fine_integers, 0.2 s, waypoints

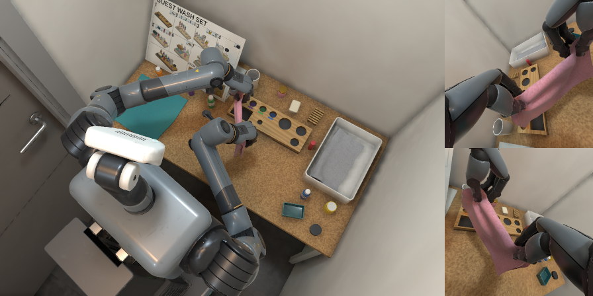R 455 35 207, 0 0 -100, 92 -39 0, 2, tips 14 37 125, 24 55 126, 6 56 126, -13 48 121. L 573 145 206, -1 0 -100, -57 82 1, 1, tips 17 -39 123, 24 -57 125, 6 -57 126, -13 -50 121. Base. Camera 33 -242 1408, 27 24 -93, 66 -75 0
45516,3519,20706,26205,17258,-31,161,1380,3741,12453,2418,5510,12576,560,5595,12649,-1266,4825,12145,57293,14496,20559,9315,-29947,-59,139,1742,-3936,12327,2441,-5730,12491,560,-5720,12581,-1285,-5021,12111,0,0,0

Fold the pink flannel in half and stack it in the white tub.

45491,3508,20707,26189,17291,-58,0,2203,7632,10490,2234,3186,11498,560,4058,11906,-1216,4764,12117,57309,14531,20562,9307,-29957,-69,0,2200,-7192,10592,2259,-3731,11612,560,-4425,11957,-1318,-4979,12094,0,0,0
